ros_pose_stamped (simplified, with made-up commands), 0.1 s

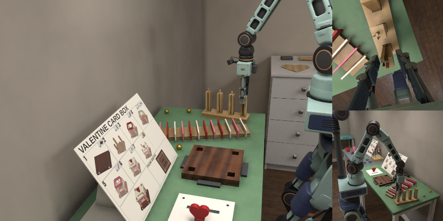R 368 -143 938, 0 1 -100, -6 -100 -1, 41. Base. Camera 125 1183 1464, 41 -82 -40, -90 -42 -6
pose: {position: {x: 0.3676, y: -0.1433, z: 0.9379}, orientation: {x: -1.000, y: 0.029, z: 0.000, w: 0.003}}
gripper: {position: 0.0415}
base: {forward: 0.0000, left: 0.0000, turn_left: 0.000}

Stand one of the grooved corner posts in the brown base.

pose: {position: {x: 0.3673, y: -0.1433, z: 0.9378}, orientation: {x: -1.000, y: 0.029, z: 0.000, w: 0.003}}
gripper: {position: 0.0015}
base: {forward: -0.0002, left: 0.0001, turn_left: 0.000}
